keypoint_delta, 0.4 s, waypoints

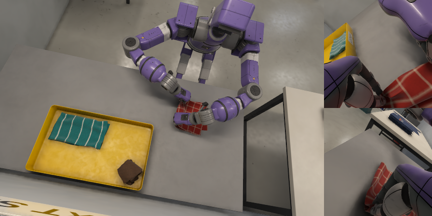R 242 1038 464, 1 100 0, 99 -1 -17, 0, tips 15 40 125, 17 54 126, 6 45 63, -10 43 55. L 218 1039 326, 1 100 0, 98 -1 -17, 0, tips 17 -42 124, 18 -57 125, 7 -45 63, -10 -43 56. Base. Camera 1882, 11 93 36, 99 -12 0

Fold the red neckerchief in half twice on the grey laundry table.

R471519504498501502498501502t503527488i504473487m500500501r500500500 L470520505500500500500500500t501476489i502522490m500500500r500500500 B500500500
